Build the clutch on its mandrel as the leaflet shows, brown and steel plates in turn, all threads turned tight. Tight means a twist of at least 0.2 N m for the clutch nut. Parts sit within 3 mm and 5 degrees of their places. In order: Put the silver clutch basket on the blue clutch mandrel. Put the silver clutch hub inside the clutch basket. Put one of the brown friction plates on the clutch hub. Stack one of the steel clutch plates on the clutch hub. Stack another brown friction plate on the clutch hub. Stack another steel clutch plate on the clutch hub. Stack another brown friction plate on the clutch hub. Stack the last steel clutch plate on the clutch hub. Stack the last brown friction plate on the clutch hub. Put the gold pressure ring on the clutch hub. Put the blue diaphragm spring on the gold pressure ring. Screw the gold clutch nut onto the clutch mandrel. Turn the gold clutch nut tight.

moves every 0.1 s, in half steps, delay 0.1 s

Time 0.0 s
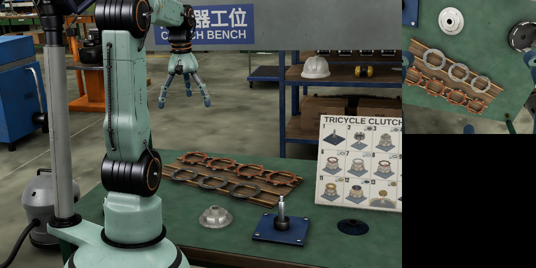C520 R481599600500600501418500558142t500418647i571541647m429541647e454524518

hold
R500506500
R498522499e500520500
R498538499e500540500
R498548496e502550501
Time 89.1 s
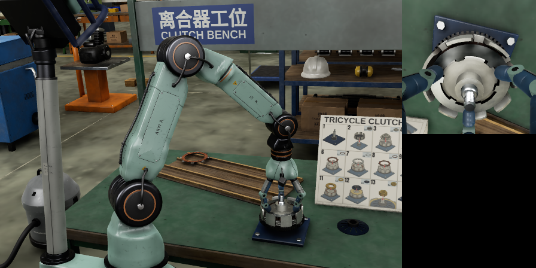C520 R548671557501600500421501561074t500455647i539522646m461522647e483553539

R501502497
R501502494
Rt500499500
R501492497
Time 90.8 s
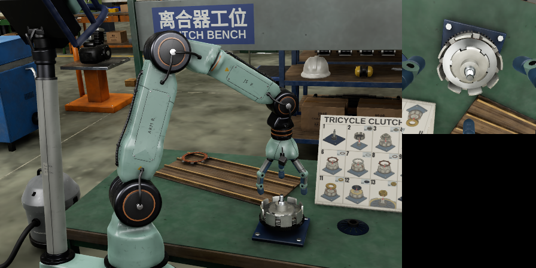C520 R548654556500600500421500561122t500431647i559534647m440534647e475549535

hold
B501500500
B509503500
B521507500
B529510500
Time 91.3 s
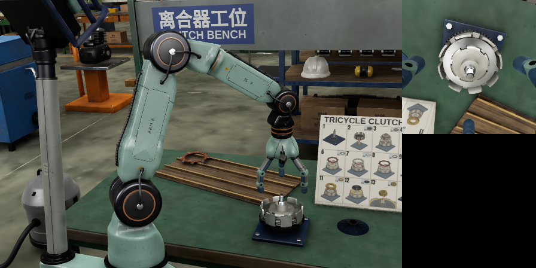C520 R548654556500600500421500561122t500431647i559534647m440534647e475549537

B526509500
B513504500
hold
hold
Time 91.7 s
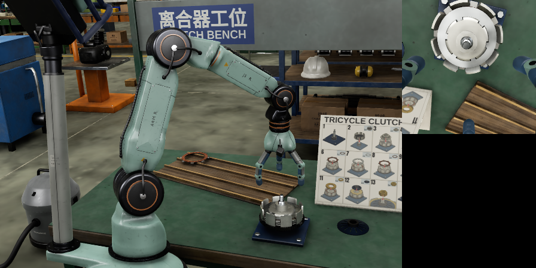C520 R549654569500600499421501561122t500431647i559534647m440534647e475549547

hold
hold
hold
hold
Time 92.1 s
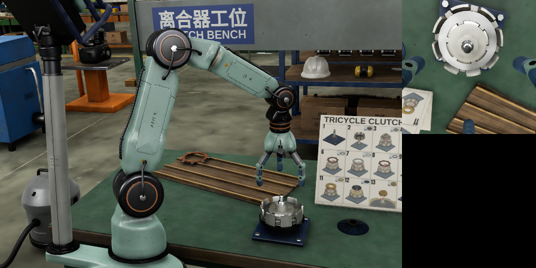C520 R549654567500600500421500561122t500431647i559534647m440534647e475549547

E498500
E482500
E455500
E431500
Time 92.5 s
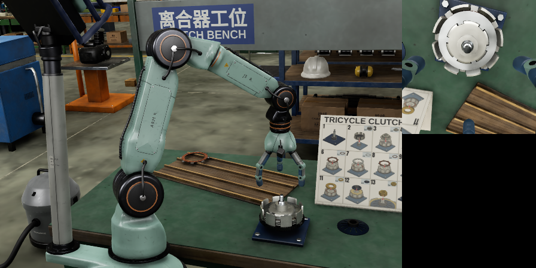C520 R549654567500600500421500561122t500431647i559534647m440534647e475549547

E426500
E443500
hold
hold
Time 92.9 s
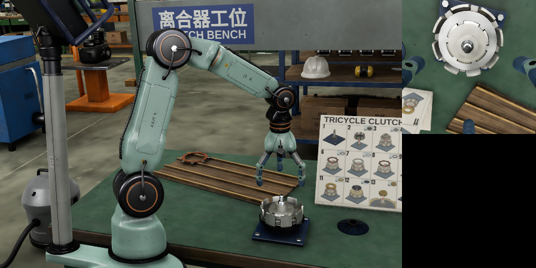C520 R549654567500600500421500561122t500431647i559534647m440534647e475549547

hold
hold
hold
hold
R490504520
